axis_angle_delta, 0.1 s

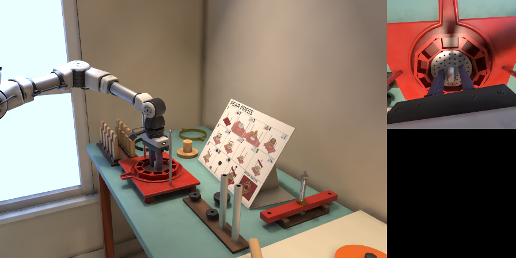R 755 -134 821, 2 0 -100, -15 99 0, 34. Base. Camera 311 -1170 1349, 48 82 -32, 87 -50 2

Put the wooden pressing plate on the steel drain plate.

position: 0.0 0.0 0.8
